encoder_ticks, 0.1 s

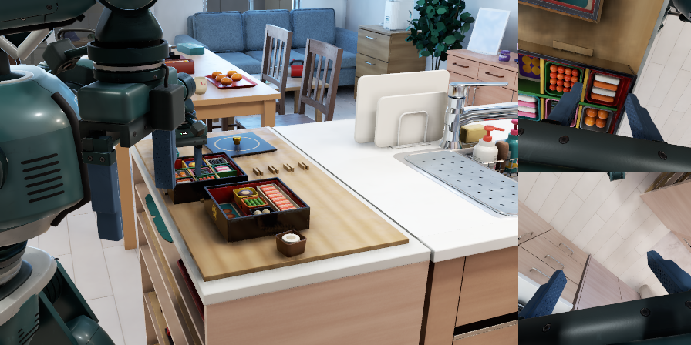R joints -21 135 46 97 -47 98 -143, 391 -273 359, 0 0 -100, 0 100 0, 110. L joints 92 139 -96 138 -95 89 -56, 129 471 78, 0 1 -100, -82 -57 0, 58. Torso joints 380. Base. Camera 633 -742 590, -23 90 -37, 97 25 0
1808,3583,2567,3156,1519,3159,417,110,3100,3630,961,3623,972,3058,1413,58,380,0,0,2048

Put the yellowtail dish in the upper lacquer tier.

1809,3585,2568,3151,1521,3163,416,110,3104,3649,1054,3594,1038,3124,1363,58,378,0,0,2048
